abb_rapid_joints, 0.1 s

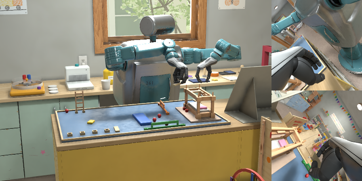R joints 120 24 -87 108 54 -94 72, 588 -76 176, 25 -20 -95, 97 10 23, 7, tips 18 31 107, 18 62 108, 6 44 63. L joints 103 77 -69 132 130 -79 -46, 338 224 121, 0 0 -100, 23 97 0, 22, tips 15 -28 124, 23 -65 125, 6 -65 125. Torso joints 175. Base. Camera 2159 -974 591, -89 38 -24, 39 92 -1
T_ROB_R: MoveAbsJ [120.3,23.9,-86.8,107.8,54.5,-94.3,71.8], vmax, fine, tool0;
T_ROB_R: g_MoveTo 7.1;
T_ROB_R: Set_thumb [18.4,31.0,106.5];
T_ROB_R: Set_index [17.9,61.7,107.7];
T_ROB_R: Set_middle [6.4,44.5,62.9];
T_ROB_L: MoveAbsJ [102.7,77.1,-68.7,131.7,129.7,-78.8,-46.5], vmax, fine, tool0;
T_ROB_L: g_MoveTo 22.1;
T_ROB_L: Set_thumb [15.3,-28.3,124.4];
T_ROB_L: Set_index [23.5,-65.4,125.2];
T_ROB_L: Set_middle [6.5,-65.3,125.0];
Set_torso [175.4];
Set_base [0.0,0.0,0.0];

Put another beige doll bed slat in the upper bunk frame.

T_ROB_R: MoveAbsJ [118.9,10.2,-89.7,94.2,50.6,-98.3,79.2], vmax, fine, tool0;
T_ROB_R: g_MoveTo 0.0;
T_ROB_R: Set_thumb [18.4,38.0,103.4];
T_ROB_R: Set_index [19.1,54.9,104.1];
T_ROB_R: Set_middle [6.5,44.3,63.5];
T_ROB_L: MoveAbsJ [102.5,77.3,-68.8,131.7,129.7,-78.7,-46.7], vmax, fine, tool0;
T_ROB_L: g_MoveTo 22.4;
T_ROB_L: Set_thumb [15.4,-28.1,124.4];
T_ROB_L: Set_index [23.5,-64.8,125.7];
T_ROB_L: Set_middle [6.5,-65.5,124.9];
Set_base [-0.1,-0.1,0.0];
